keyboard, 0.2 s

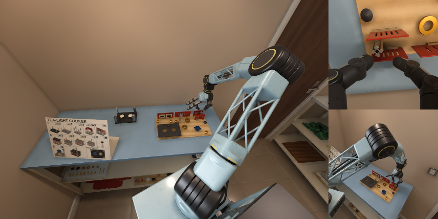R 329 751 780, -2 100 -1, -100 -2 5, 33, tips 0 -29 176, 30 124 157, 0 27 178, -30 125 157. Base. Camera 1758, 0 70 71, 100 0 0

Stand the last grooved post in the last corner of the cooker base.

> d9 s1
